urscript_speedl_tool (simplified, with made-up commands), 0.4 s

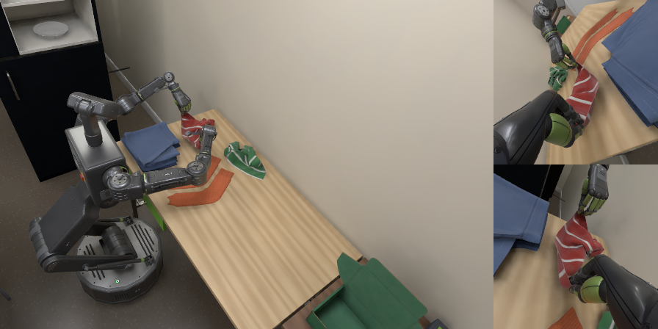R -71 1333 1393, 0 100 0, -18 0 98, 0, tips 15 46 124, 23 53 126, 4 50 125, -13 47 121, -28 49 110. L -205 1294 1615, 15 98 9, -68 4 73, 0, tips 16 -37 123, 21 -47 124, 4 -44 124, -12 -47 122, -27 -49 110. Base. Camera 2217, 10 72 69, 99 -14 0

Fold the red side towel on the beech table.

right: speedl(in_tool([0.008, -0.020, -0.067, -0.05, 0.00, 0.19]), a=5)
right: rq_move(255)
right: set_thumb([0.000, 0.000, 0.000])
right: set_index([0.000, 0.000, 0.000])
right: set_middle([0.000, 0.000, 0.000])
right: set_ring([0.000, 0.000, 0.000])
right: set_little([0.000, 0.000, 0.000])
left: speedl(in_tool([0.000, 0.000, 0.000, 0.00, 0.00, 0.00]), a=5)
left: rq_move(255)
left: set_thumb([0.000, 0.000, 0.000])
left: set_index([0.000, 0.000, 0.000])
left: set_middle([0.000, 0.000, 0.000])
left: set_ring([0.000, 0.000, 0.000])
left: set_little([0.000, 0.000, 0.000])
set_base([0.000, 0.000, 0.000])
